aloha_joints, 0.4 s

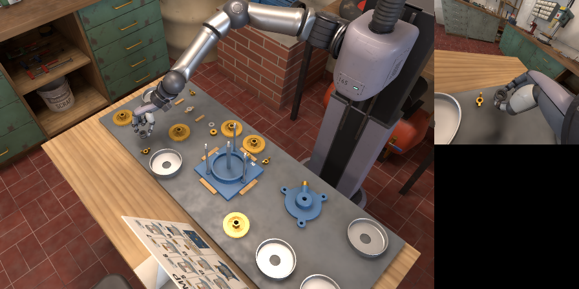R joints 110 54 39 70 -111 -26 98, 653 -400 933, 38 25 -89, 65 -76 6, 10, tips 13 22 104, 13 53 105, 5 37 57, -9 35 50. Torso joints 785. Base. Camera 938 305 1755, -41 -47 -78, -73 68 -3
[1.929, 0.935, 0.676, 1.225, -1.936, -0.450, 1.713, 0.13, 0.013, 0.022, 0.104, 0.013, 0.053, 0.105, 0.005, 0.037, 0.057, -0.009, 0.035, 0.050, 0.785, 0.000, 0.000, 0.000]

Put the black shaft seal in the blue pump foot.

[2.171, 1.067, 0.642, 1.564, -1.807, -0.450, 1.358, 0.00, 0.014, 0.028, 0.103, 0.014, 0.047, 0.104, 0.005, 0.037, 0.056, -0.009, 0.035, 0.050, 0.785, 0.000, 0.000, 0.000]
